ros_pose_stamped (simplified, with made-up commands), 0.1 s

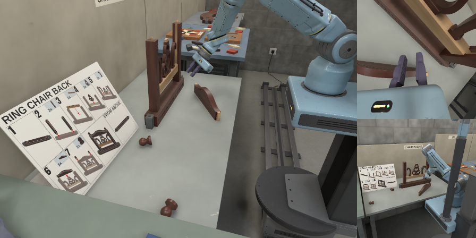R 624 -37 149, 57 27 -78, 74 -58 34, 20. Base. Camera 386 1045 573, 22 -82 -53, -96 -27 1
pose: {position: {x: 0.6237, y: -0.0372, z: 0.1488}, orientation: {x: 0.825, y: 0.456, z: 0.334, w: 0.019}}
gripper: {position: 0.0205}
base: {forward: 0.0000, left: 0.0000, turn_left: 0.000}

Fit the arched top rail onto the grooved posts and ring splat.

pose: {position: {x: 0.6095, y: -0.0325, z: 0.1367}, orientation: {x: 0.782, y: 0.562, z: 0.268, w: -0.030}}
